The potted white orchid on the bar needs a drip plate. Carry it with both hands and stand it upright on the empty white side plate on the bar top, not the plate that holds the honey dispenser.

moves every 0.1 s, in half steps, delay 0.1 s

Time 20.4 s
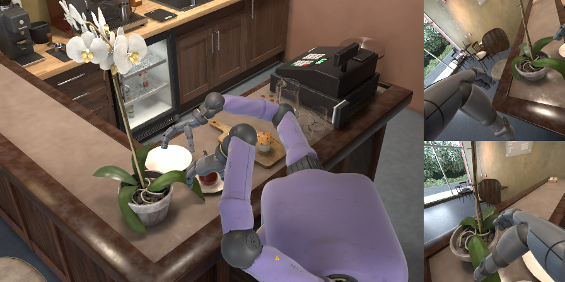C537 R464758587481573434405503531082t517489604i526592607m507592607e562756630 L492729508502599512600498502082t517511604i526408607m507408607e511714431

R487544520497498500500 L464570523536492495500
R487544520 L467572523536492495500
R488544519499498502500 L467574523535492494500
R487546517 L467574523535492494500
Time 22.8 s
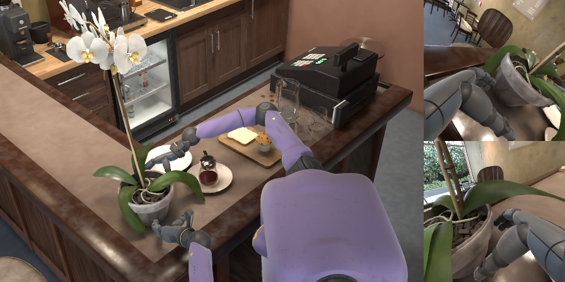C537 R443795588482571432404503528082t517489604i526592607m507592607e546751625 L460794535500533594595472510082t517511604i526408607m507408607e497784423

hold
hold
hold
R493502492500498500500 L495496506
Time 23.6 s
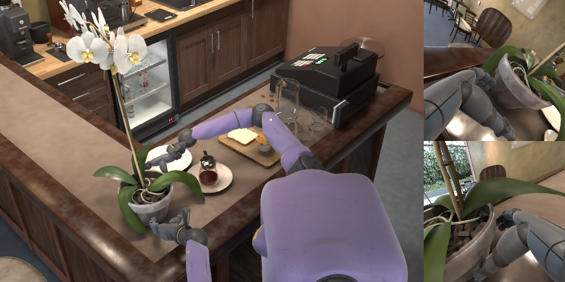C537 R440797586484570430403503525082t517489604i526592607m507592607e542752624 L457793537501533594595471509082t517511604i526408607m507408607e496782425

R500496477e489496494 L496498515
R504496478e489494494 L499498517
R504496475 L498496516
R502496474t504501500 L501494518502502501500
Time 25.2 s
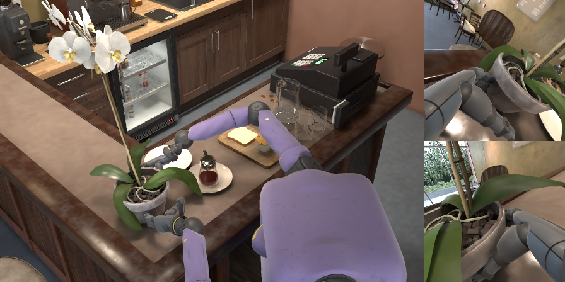C537 R437793581485569429403504524082t519487603i526599605m507598605e539748622 L453789542496534594594470515082t517511604i526405606m507405606e495778432

R515460418500476503500t504507502i500478504 L538462467504496505500i500508503
R518478405500478503500i500477504 L538480454504496505500i500509503e499504459
R523492402500480503500t504508503i500476504 L536492447504500505500e502508448
R526500401500484503500t504509503i500475504 L534498446505504504500i500510503e506512444
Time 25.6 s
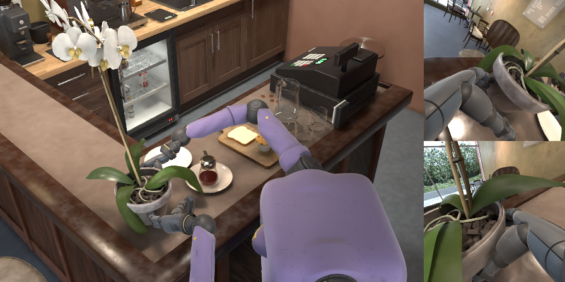C537 R439787570493569428401504514082t518487603i526598605m507598605e536744620 L459783533486534593592470525082t517511604i526405606m507405606e495777425

R526504411500488503500t504511503i500474504 L528504454504506505500
R523514432500488503500t504512503 L521514473502508504500i500511503
R517518455t505512503i500473503 L515518494e509534485
R513516470t505513503i500472503 L509514507i500511503e510538497
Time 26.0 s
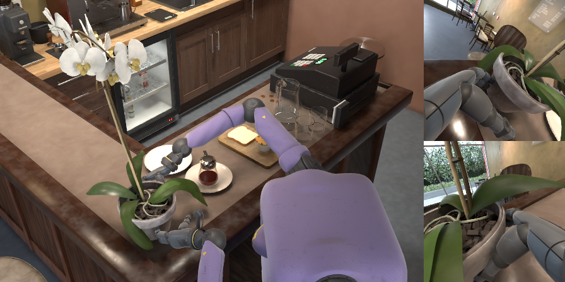C537 R441790557496569428400503509082t517487603i526597605m507597605e533741617 L464786520482534592591470529082t517511604i526405606m507405606e497781414

R512508474t505515504i500471503 L507506513i500512503e507526501
Rt505516504i500470503
Rt506517504i500469503
Ri500468503 L505488514i500512502
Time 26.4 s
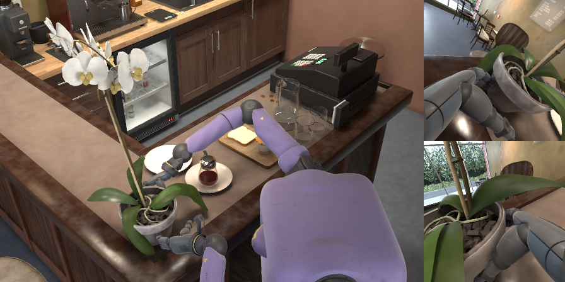C537 R442794556496569428400504508082t516488603i526597605m507597605e532742617 L464790519482535592591469529082t517511604i526406606m507406606e498787414

Rt507518505i500467503
Rt507519504i500466502 Li500512502
Rt508519504i500465502
R511494476t508519504i500464502 L508490516
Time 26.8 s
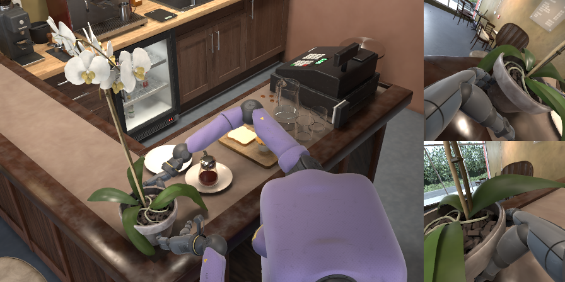C537 R442794556496569428400504508082t515488604i526597605m507597605e532742617 L464790519482535592591469530082t517511604i526408606m507408606e498787414

R511500476i500463501 L508498516
R511504476t509519504i500462501 L506502515i500512503
R511504476t509520504i500461501 L506504515
R511504476i500460501 L506502515
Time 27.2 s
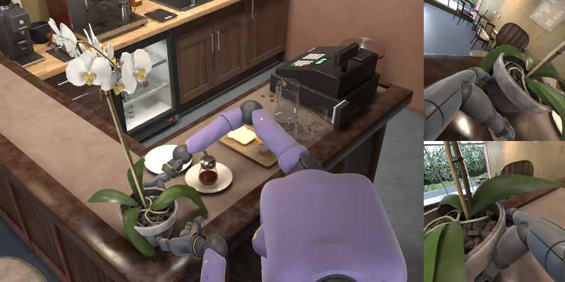C537 R442796556497569428400504508082t515488604i526597605m507597605e531743617 L464792519482535592591470530082t517511604i526408606m507408606e499788413

R511500476t509521505 L508500516
R510500480i500460500 L507500513
R507498491t511523505i500460500 L508498506
R506498502i500460500 L512498497
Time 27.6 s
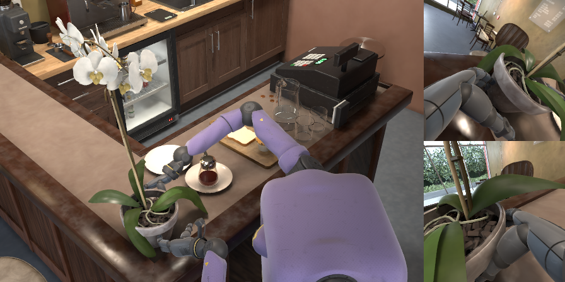C537 R442798556496569428400502508082t515488604i526596606m507596606e531745617 L464793519481534592591471529082t517511604i526408607m507408607e499790413

R503496512 L517496488
R504494518501498498500t508521504 L520496480
R508492522504502498500t506513502i500472498 L522496474502502501500i500506501
R511492531507506498500t503505500i500484499 L522496474i500498500e511514483
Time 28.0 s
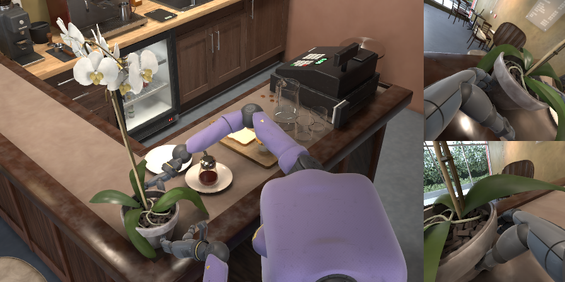C537 R442798560498569428400503506060t522503608i526578608m507578608e533748618 L467793517485533593592471525082t517511604i526413608m507413608e500790410

R516496548511508496500t499496499i500508499 L520496480i500496499e511520489
R521498564514512495500t494485497i500514498 L517496488500500500500i500496499e509518495
R523498578516516495500t493482497i500514498 L511498493i500497499
R524496587519518495500
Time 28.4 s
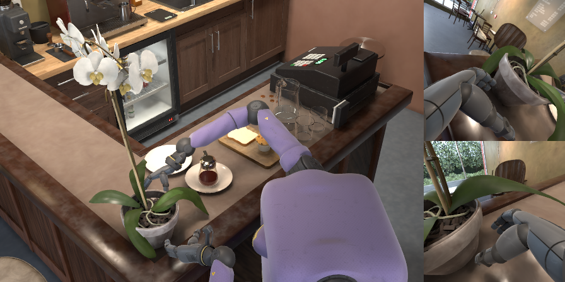C537 R444798570495574433401505512065t523504607i526584608m507584608e538745621 L471793513484533593592471526082t517511604i526409607m507409607e502794407

R524496590521518493500t496492498
R526496588521516493500t498496499i500501500
R524496590522516494500
R524494590522518494500
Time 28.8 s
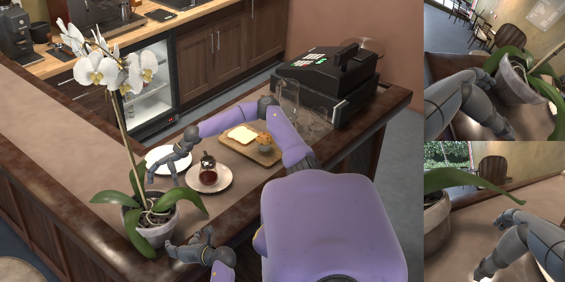C537 R449798588491582444403507525082t517490604i526591607m507591607e548743624 L471793513484533593592471526082t517511604i526408607m507408607e503794407

R526492588519518495500
R526492588519518495500
R526492588521518493500
R526492588521516493500e518500503
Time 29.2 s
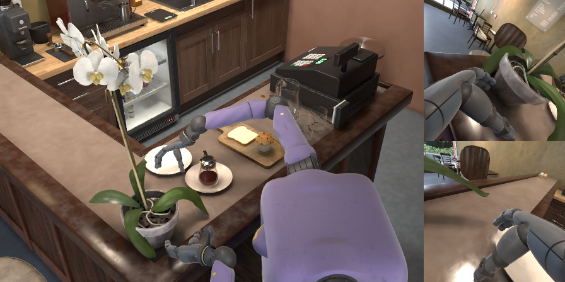C537 R454797611488591460409506540082t517489604i526592607m507592607e556746627 L471793513484533593592471526082t517511604i526408607m507408607e503794407

R526494588519516495500
R526494588521516496500
R526498588521518493500
R527502586519518492500
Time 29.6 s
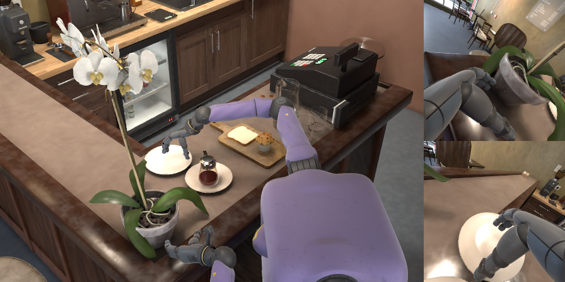C537 R459797629488596473414503550082t517489604i526592607m507592607e560748628 L471793513484533593592471526082t517511604i526408607m507408607e503794407

R525508585519518492500
R523514578518516493500
R518514559514512495500
R512510540511508496500
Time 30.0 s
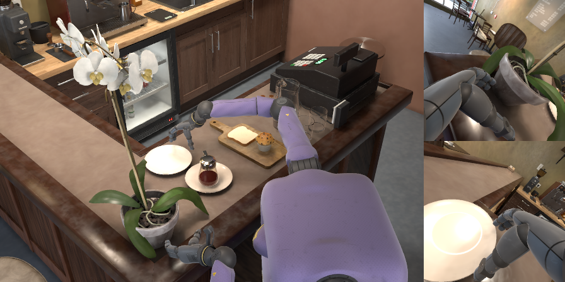C537 R464799651492599490422500563082t517489604i526592607m507592607e561748629 L471793513484533593592471526082t517511604i526408607m507408607e503794407

R509506525508506496500
R507504513
hold
hold
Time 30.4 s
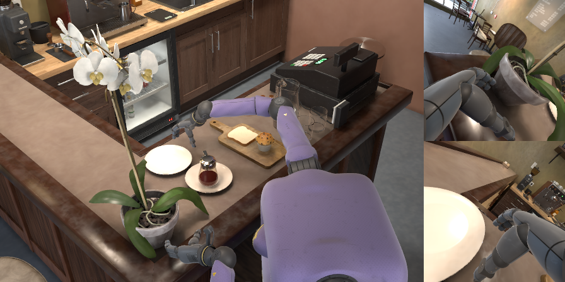C537 R466802659494600496425498566082t517489604i526592607m507592607e560747628 L471793513484533593592471526082t517511604i526408607m507408607e503794407

hold
hold
R502506497
R500518497
R495526496
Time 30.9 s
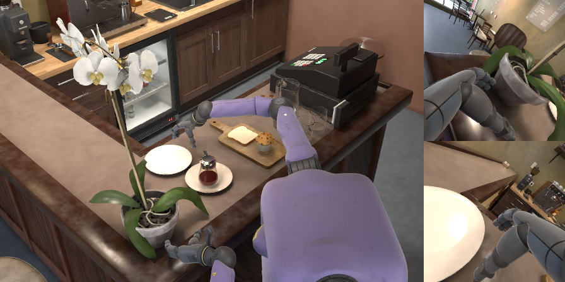C537 R466803659494600496425498566082t517489604i526592607m507592607e559748628 L471793513484533593592471526082t517511604i526408607m507408607e503794407

R493526492
R491516488
R489504484
R486498479
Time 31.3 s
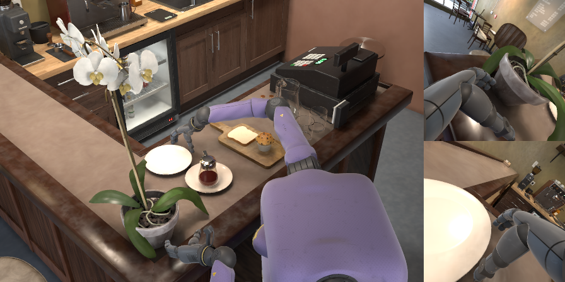C537 R464808658494600496425498566082t517489604i526592607m507592607e556747627 L471793513484533593592471526082t517511604i526408607m507408607e503794407

R481496473500498500500
R476496466499494502500
R469496458499492502500
R468496447499492502500t502501501
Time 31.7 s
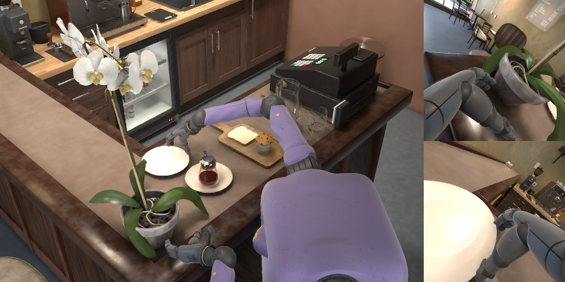C537 R459809653494600495424498564082t515488604i526592607m507592607e551744626 L471793513484533593592471526082t517511604i526408607m507408607e503794407

R469496436499492502500
R473496431499492502500
R474496429499492502500t502500500
R477496429499492502500
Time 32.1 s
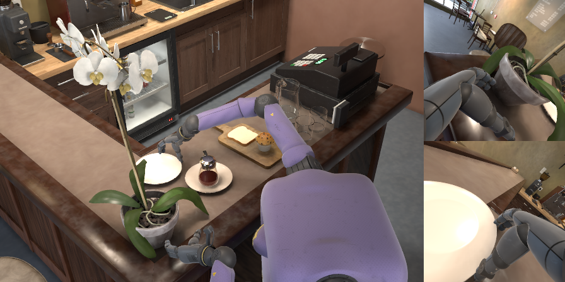C537 R451809640493600494420498560082t517489604i526592607m507592607e545740622 L471793513484533593592471526082t517511604i526408607m507408607e503794407

R482496428499492502500t501500500
R485494428499494502500
R486496426500496500500t499500500
R486496426500496500500
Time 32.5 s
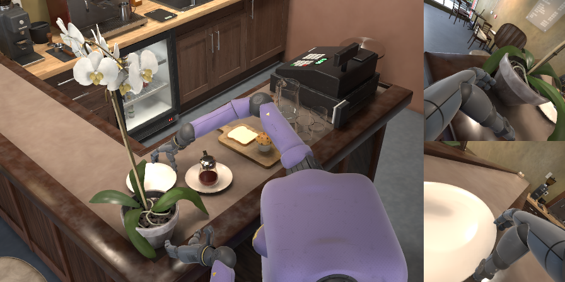C537 R446809625493599493417498555082t518489604i526592607m507592607e540736619 L471793513484533593592471526082t517511604i526408607m507408607e503794407

R488496427
R490496434499498502500
R494496442499500502500
R495496454
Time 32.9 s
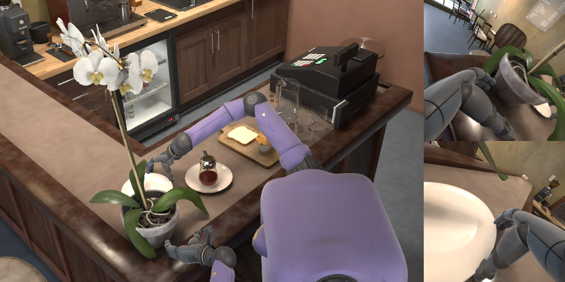C537 R443809610492599492416498554082t517489604i526592607m507592607e534733614 L471793513484533593592471526082t517511604i526408607m507408607e503794407

R495496464
R498496473
R499496482500502500500
R501496488
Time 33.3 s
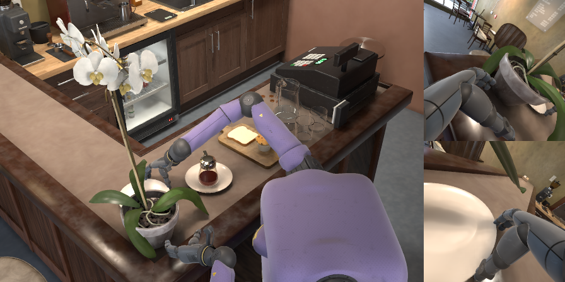C537 R441809602492599492416498554082t516489604i526592607m507592607e530731611 L471793513484533593592471526082t517511604i526408607m507408607e503794407

hold
Ri500499500
R503496500
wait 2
R503496500
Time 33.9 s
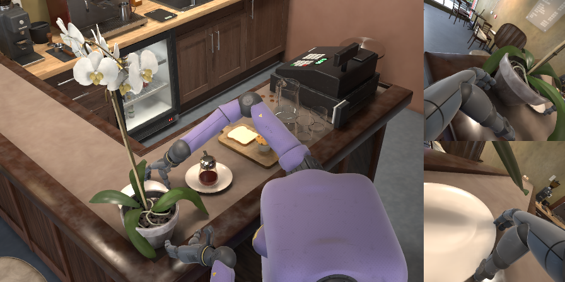C537 R441809600492599492416498555082t517489604i526592607m507592607e530731610 L471793513484533593592471526082t517511604i526408607m507408607e503794407

hold
R503496500
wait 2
R506490505i500501500
R513480510499498502500i500501500
R526470505495496506500i500501500
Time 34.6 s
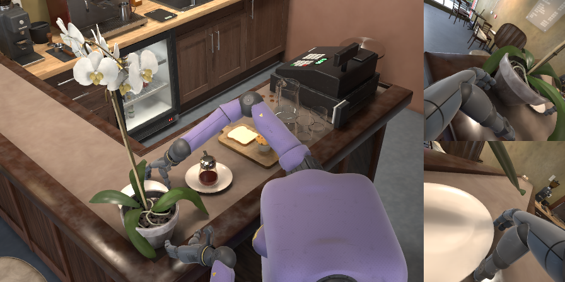C537 R442807602492599492416498555082t517489604i526592607m507592607e531731611 L471793513484533593592471526082t517511604i526408607m507408607e503794407

R534466496490494510500i500499500
R533464480486492512500i500499500
R528466464480488513500i500499500
R518474448476482512500i500501500
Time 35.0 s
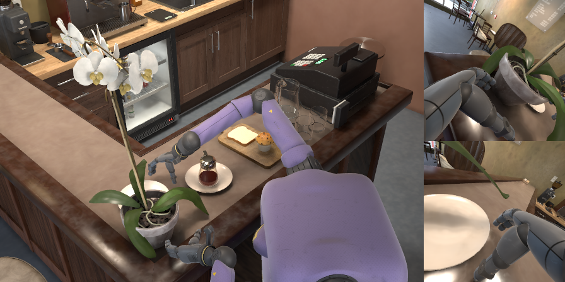C537 R448801599485597482414496550082t517489604i526592607m507592607e541732617 L471793513484533593592471525082t517511604i526408607m507408607e503794407

R506480436473480509500i500501500
R498486430472478506500i500501500
R494492432472478504500i500499500
R492496435472478504500i500499500
